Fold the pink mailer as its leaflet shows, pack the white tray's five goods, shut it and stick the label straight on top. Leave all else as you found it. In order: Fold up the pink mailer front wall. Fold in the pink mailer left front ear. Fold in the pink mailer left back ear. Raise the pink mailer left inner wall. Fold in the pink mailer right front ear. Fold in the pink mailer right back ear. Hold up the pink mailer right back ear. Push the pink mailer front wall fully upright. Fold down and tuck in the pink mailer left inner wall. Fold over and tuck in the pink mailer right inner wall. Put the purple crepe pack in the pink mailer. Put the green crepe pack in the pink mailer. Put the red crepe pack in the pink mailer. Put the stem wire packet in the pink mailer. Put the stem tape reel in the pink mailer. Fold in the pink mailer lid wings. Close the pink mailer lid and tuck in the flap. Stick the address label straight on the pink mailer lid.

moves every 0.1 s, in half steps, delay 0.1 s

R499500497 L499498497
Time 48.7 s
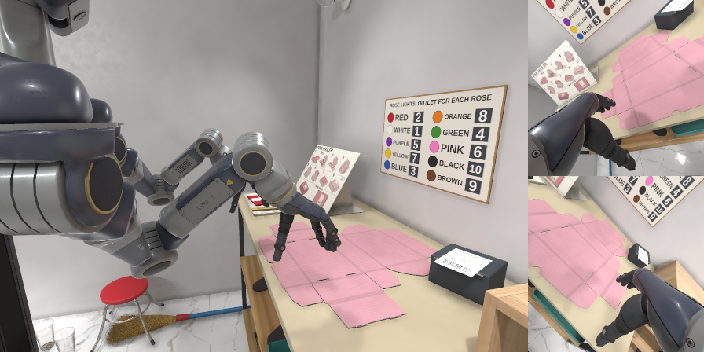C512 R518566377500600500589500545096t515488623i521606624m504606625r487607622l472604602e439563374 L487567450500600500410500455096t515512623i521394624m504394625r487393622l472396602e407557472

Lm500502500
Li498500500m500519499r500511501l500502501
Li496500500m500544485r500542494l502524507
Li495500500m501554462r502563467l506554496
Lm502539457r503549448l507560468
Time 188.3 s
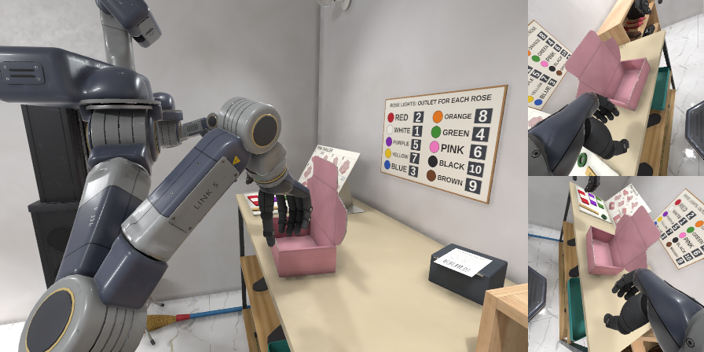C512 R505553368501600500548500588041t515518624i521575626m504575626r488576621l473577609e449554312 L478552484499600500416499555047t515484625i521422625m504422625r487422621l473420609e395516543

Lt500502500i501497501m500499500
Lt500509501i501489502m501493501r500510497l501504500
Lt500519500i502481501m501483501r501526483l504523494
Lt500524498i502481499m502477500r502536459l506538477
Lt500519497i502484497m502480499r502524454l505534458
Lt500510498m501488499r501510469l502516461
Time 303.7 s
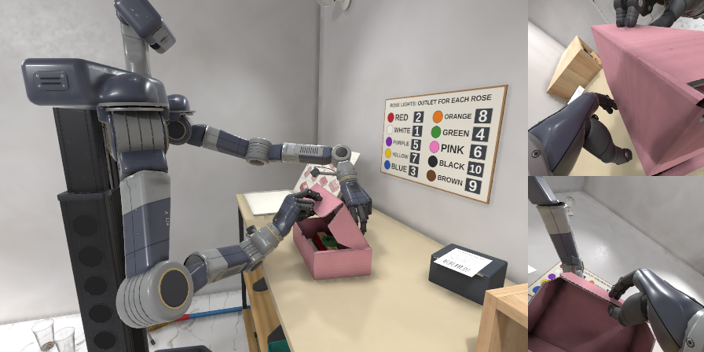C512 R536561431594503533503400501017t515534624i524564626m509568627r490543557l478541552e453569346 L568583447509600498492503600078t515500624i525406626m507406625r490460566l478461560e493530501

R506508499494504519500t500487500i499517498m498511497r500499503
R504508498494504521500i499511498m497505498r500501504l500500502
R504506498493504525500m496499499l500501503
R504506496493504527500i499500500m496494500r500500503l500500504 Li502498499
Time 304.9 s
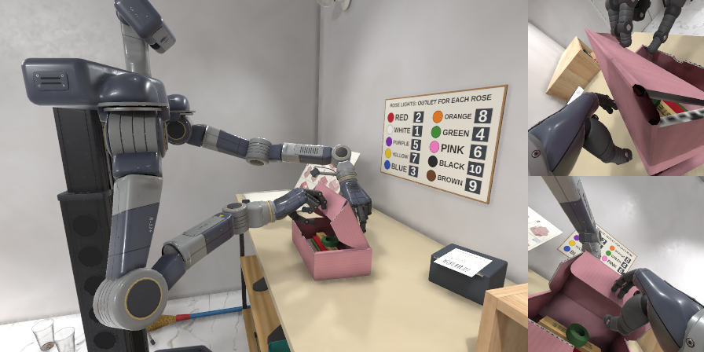C512 R536565431580555521553417514041t515517624i524577625m504570624r490540566l479539560e442572348 L568584446509600498493503600078t515500624i524407625m507406625r490460566l478461560e493530501

Rm502505501 Li501499500
Rm502505501
Rm501505501
Rm501504501
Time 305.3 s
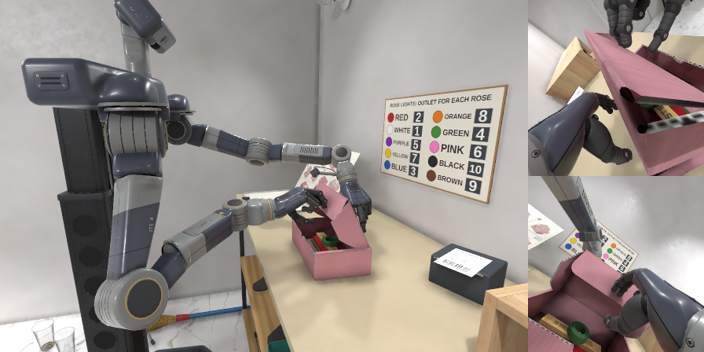C512 R536565430579557521555418514043t515517624i524576625m506574625r490540566l479539560e442572348 L568584446509600498493503600078t515500624i524407626m507406625r490460566l478461560e493530501

hold
hold
Rm500502501 Li501499499
R494492501500502502500t500491500i500509500m500511501
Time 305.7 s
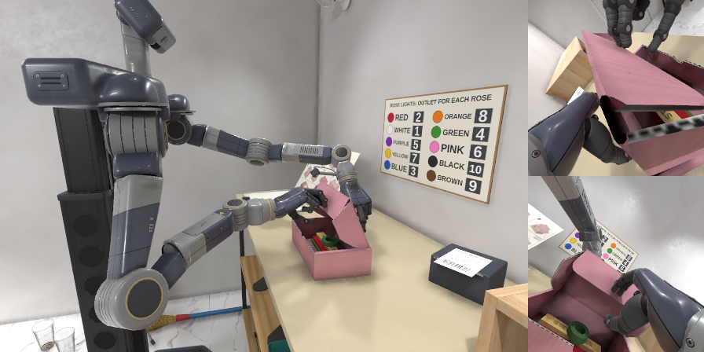C512 R536566430579557521555418514044t515517624i524576625m507577625r490540566l479539560e442572348 L568584446509600498493503600078t515500624i524407626m507406625r490460566l478461560e493530501

R484480498497504506500t500490500i500510500m500515500
R474474497497504510500m500513500 Li501498500
R470480497496502516500m500508499
R470484497496500520500m500503500
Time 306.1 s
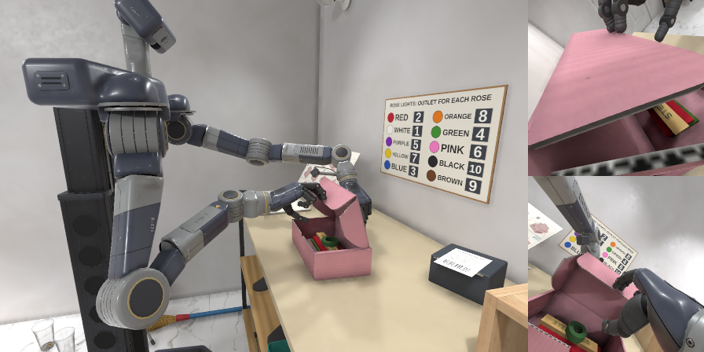C512 R532562430577562518560421514066t515508624i524586625m506592625r490540566l479539560e442572349 L568584446509600498493503600078t515500624i524407625m507406625r490460566l478461560e493530501

R472482495496500522500m500499500e500508516 L496500500i500499500
R474478495493500523500m500495500
R480474498493500523500m500493500
R488470501494500521500m500493500e503532577
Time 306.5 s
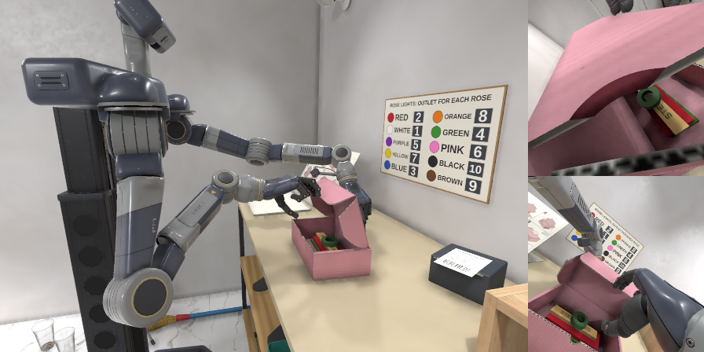C512 R526558429565574516572433517066t515507624i524586625m506591625r490540566l479539560e443574352 L568584446509600498493503600078t515500624i524406625m507406625r490460566l478461560e493530501

R498472504496502518500e504530589
R500484502496502516500m500499500e519518567
R502486500496502516500e548502536 Li501500500
R506476503496502518500e600480509
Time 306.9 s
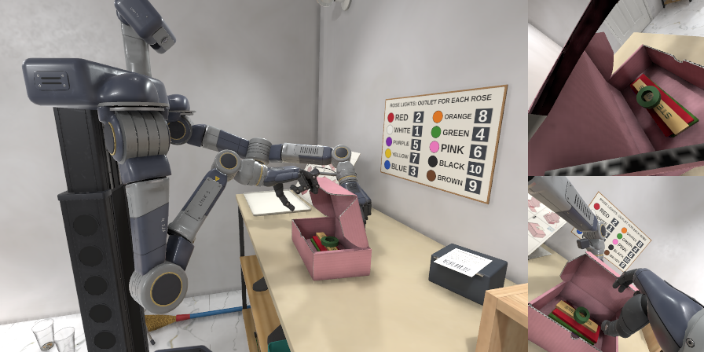C512 R525554429555582513580443519064t515507624i524586625m506586625r490540566l479539560e444579367 L568584446509600497493503600079t515500624i524406625m507406625r490460566l478461560e493530501

R511464505496502522500 Li501501500
R515458508495504524500m500501500 Li500501501
R523456509493504529500
R531458510492502535500
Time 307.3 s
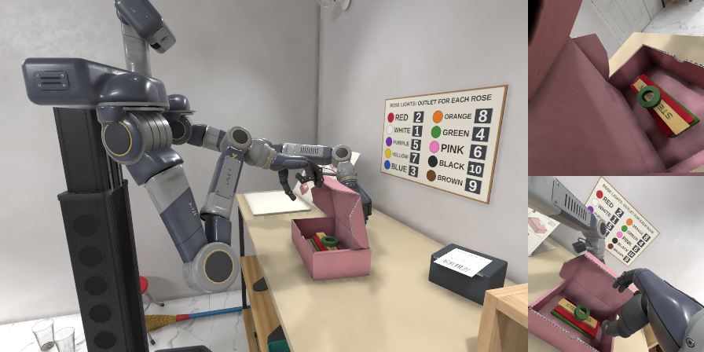C512 R528547430539592508590460519064t515507624i524586625m506586625r490540566l479539560e470571369 L568584446509600498493503600078t515500624i524406626m507406625r490460566l478461560e493530501

R541466509492502535500 Li500501500
R551480508492500535500
R553496508495500530500m500503501
R547508507498500520500m500506501
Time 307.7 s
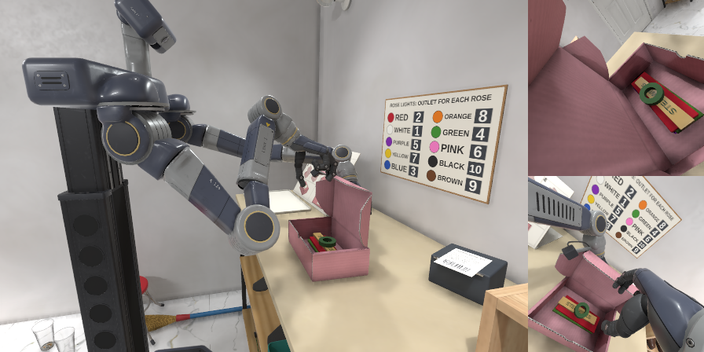C512 R537541432514599502597486520062t515507624i524586625m506582624r490540566l479539560e492555376 L568584447508600498493503600078t515500624i524407626m507406625r490460566l478461560e493529501

R528510503499500510500i500501500m500507501
R510508501m501507501
Ri500503500m501507501
hold
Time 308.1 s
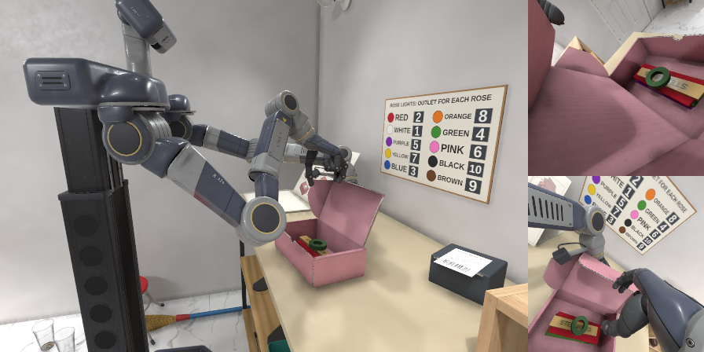C512 R542542433507600502598493519062t515507624i524585625m506585625r490540566l479539560e495551378 L568585447508600498493503600078t515500624i524407626m507406625r490460566l478461560e493530501

Ri500503500m501506500
R500504500
hold
Rt500503500i500499500m501501500 Lt500496500m500502500
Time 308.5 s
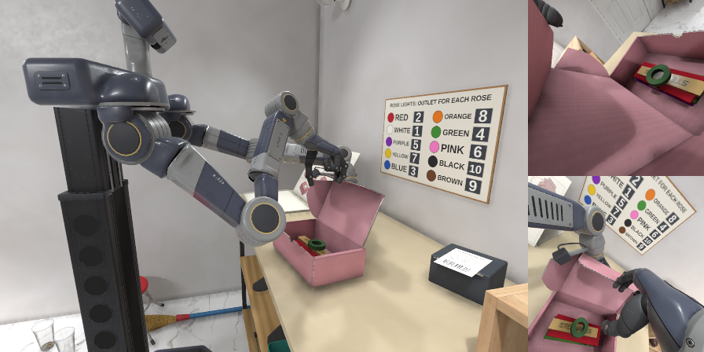C512 R542542433507600502598493519064t515507624i524587625m506587626r490540566l479539560e495551378 L568585447508600498493503600078t515500624i524407626m507406625r490460566l478461560e493530501

R492504497t500511500i500489500m501490500 L494480495t500487501i500509500m500511500
R483504492t500512500i500488500m500488500 L492464497t500486500i500510499m500512500
R477502489t500511500i500488500m500488500 L492456501t500488500i500510500m500512500
R473500489t500503500i500498500m500498500l500500499 L494458503t500490500i500511500m500512500
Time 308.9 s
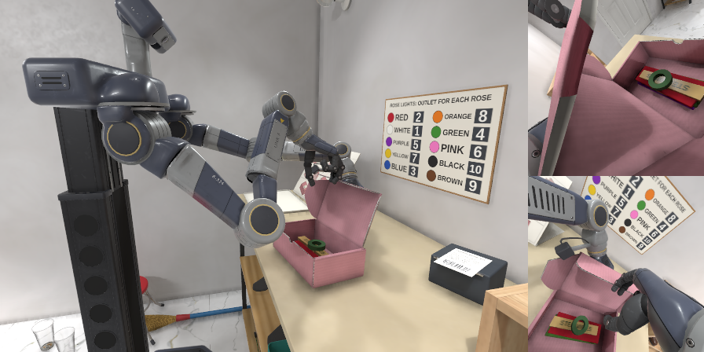C512 R540542432507600502598493519047t515516624i524578625m506578625r490540566l479539560e495552378 L567581446508600497493503600059t515489625i524415626m507416625r490460566l478461560e493529502

R464496484t501511498i500495499m500495499r500500498l500500498 L493452509t500491500i500512500m500510500
R453490475t502520495i499490498m500491497r500500497l500500497e499494470 L492442517t501496499i500503499m500502499r500500499l501500499
R441484467t502523494i499488498m500489497r500500497e515458423 L489430527t500501500i500502500m500502500r501500500l501500500e500470532
R436482461500498500500t499493502i500502501m500502502r500500502l500500502e518432393 L486420533t500499500i500502500m500502500r501500500
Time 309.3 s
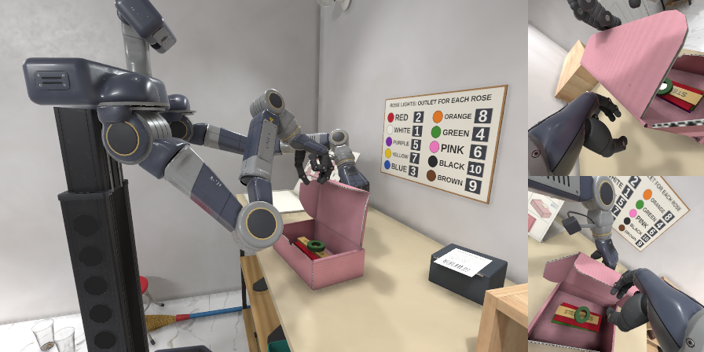C512 R531541428508600502598492520017t516534621i523566624m506567623r490540564l479539557e494553375 L566569449509600498493503600037t515479624i524426625m507426625r490460566l479461559e493526506

R443482449500490498500m500506503r500500502l500500502e496442389 L479422544498500498500t501487498i499509499m499508498r500500498l500499498
R454482440500476496500r500500502e468468392 L471428557496500496500t500499500i500501500m500501500r499500500l500499500
R481486439503462492500r500500501e437488384 L463442574496502496500t500501500i500499500l500500501
R509490441503450488500e414504390 L454454587495502493500
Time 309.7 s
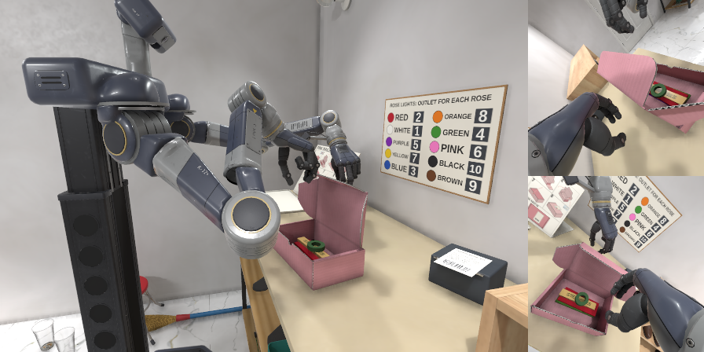C512 R521537416510599503594489532032t515524624i523571625m506570626r490540565l478539559e493542352 L561553460511599496494505600029t515474624i523430625m506431625r490460565l479460559e491521518

R523492440503444488500e408526423 L451460593493502491500
R529490441506444487500e418540459 L449462593495502491500
R531490443506444485500 L440466572493502489500
R531492441506444483500 L427470542493504487500i500501500
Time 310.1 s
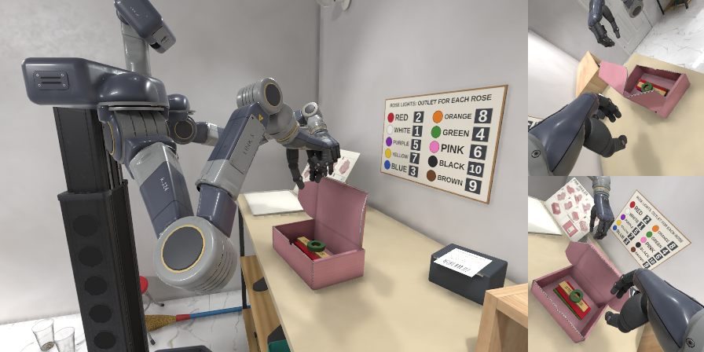C512 R526535404517598512573480566033t515523625i523571625m506571626r490540566l478539559e475546334 L551544479518598492495509599033t515477624i523429625m507429625r490460566l479461560e480523535

R529492441504444482500 L424476499493506487500
R529492441504444484500 L426484463493506487500
R530494445504444486500 L430488446495506487500e470528513
R532496451502444484500 L434490446495506487500e475524509
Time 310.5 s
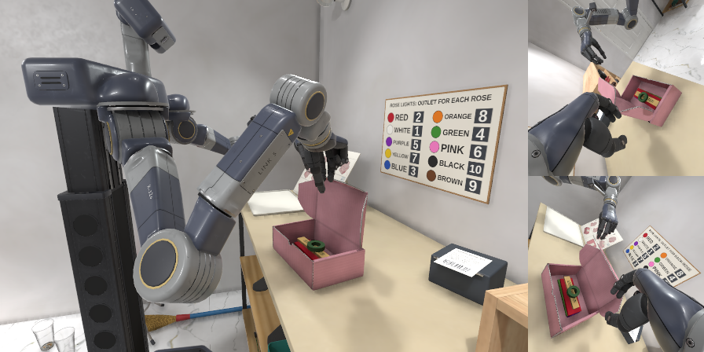C512 R532534393521595522542471586033t515523625i523571625m506571626r490540566l478539559e469549333 L537539479527595487500514599032t515477624i523429625m507429625r490460566l479461560e468531543

R532498465500444484500 L443492455495506489500e481520506
R533500480498444484500 L457494469497504494500
R533504494496444483500 L476496483498502498500
R534506506496444485500e557446516
